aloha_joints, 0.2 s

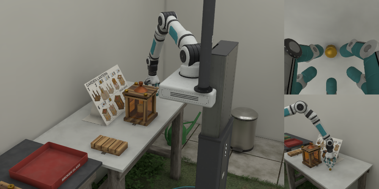R joints 43 64 85 0 31 14, 482 -392 65, 0 0 -100, 54 -84 0, 50, tips 0 -33 146, 32 -10 146, 20 27 146, -20 26 147, -31 -10 147. Torso joints 839. Base. Camera -486 1676 1073, 41 -81 -41, -89 -45 -1
[0.750, 1.119, 1.487, 0.006, 0.532, 0.241, 0.32, 0.000, -0.033, 0.146, 0.032, -0.010, 0.146, 0.020, 0.027, 0.146, -0.020, 0.026, 0.147, -0.031, -0.010, 0.147, 0.839, 0.000, 0.000, 0.000]

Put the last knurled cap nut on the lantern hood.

[0.751, 1.161, 1.459, 0.006, 0.519, 0.241, 0.28, 0.000, -0.029, 0.146, 0.028, -0.009, 0.146, 0.018, 0.024, 0.146, -0.017, 0.022, 0.147, -0.027, -0.009, 0.147, 0.839, 0.000, 0.000, 0.000]
